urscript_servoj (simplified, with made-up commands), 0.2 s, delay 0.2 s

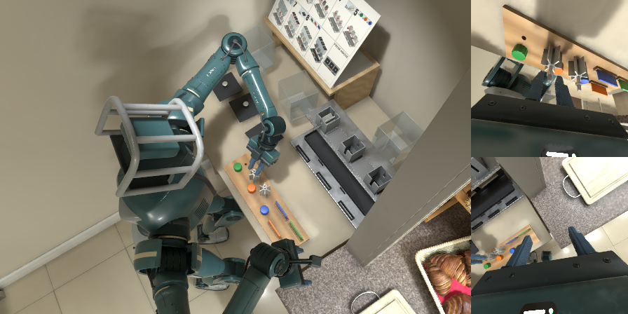R joints 146 62 -119 125 -77 78 49, 409 -238 332, 42 6 -90, 17 -99 1, 72. L joints 98 57 -116 125 -66 64 99, 279 150 98, -37 -34 -86, 68 -73 0, 24. Torso joints 360. Base. Camera 342 -406 1392, -9 42 -90, 99 -1 -11
right: servoj([2.5540, 1.0798, -2.0737, 2.1809, -1.3414, 1.3680, 0.8551])
right: rq_move(87)
left: servoj([1.7079, 0.9946, -2.0163, 2.1843, -1.1488, 1.1164, 1.7295])
left: rq_move(199)
set_torso([0.360])
set_base([0.000, 0.000, 0.0000])

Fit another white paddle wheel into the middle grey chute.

left: servoj([1.7074, 0.9969, -2.0159, 2.1863, -1.1512, 1.1140, 1.7282])
left: rq_move(255)
set_base([0.000, 0.000, -0.0002])
